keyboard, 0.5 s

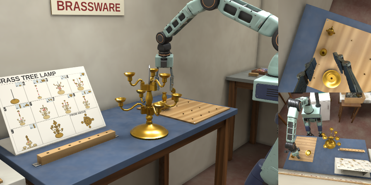R 141 361 1662, 3 99 16, 99 0 -16, 60. Base. Camera 460, 0 23 97, 100 1 0

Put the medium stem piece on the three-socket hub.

> a1 f7 w9 q1
